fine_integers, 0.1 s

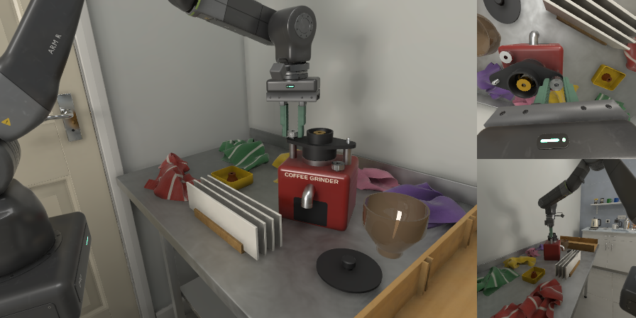R 656 25 205, 0 0 -100, -70 71 0, 26. Base. Camera 306 -564 396, 31 88 -35, 93 -36 -7
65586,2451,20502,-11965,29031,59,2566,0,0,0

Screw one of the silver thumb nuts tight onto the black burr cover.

65607,2432,20417,-11726,29139,63,4066,5,1,0
